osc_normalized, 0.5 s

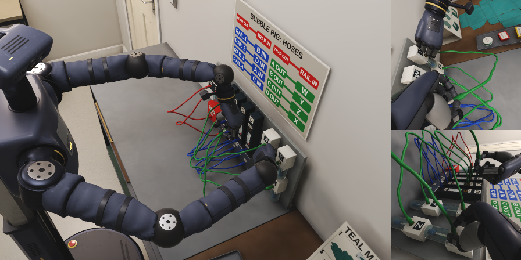R 759 -212 248, 72 9 -68, -12 99 0, 5, tips 17 33 124, 16 61 125, 7 45 63, -11 43 56, -22 42 51. L 635 -45 271, -25 16 -95, -44 86 26, 0, tips 18 -36 106, 19 -56 108, 7 -45 63, -11 -43 56, -22 -42 51. Base. Camera 273 -831 1157, 22 67 -71, 95 -31 0

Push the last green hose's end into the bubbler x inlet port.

[-0.083, -0.001, 0.105, 0.000, 0.000, 0.000, 0.81, -0.012, -0.007, 0.000, -0.004, 0.005, 0.000, 0.000, -0.018, 0.048, 0.006, -0.020, 0.053, 0.003, -0.019, 0.040, 0.000, 0.000, 0.000, 0.000, 0.000, 0.000, 1.00, 0.000, 0.000, 0.000, 0.000, 0.000, 0.000, 0.000, 0.000, 0.000, 0.000, 0.000, 0.000, 0.000, 0.000, 0.000, 0.000, 0.000, 0.000]
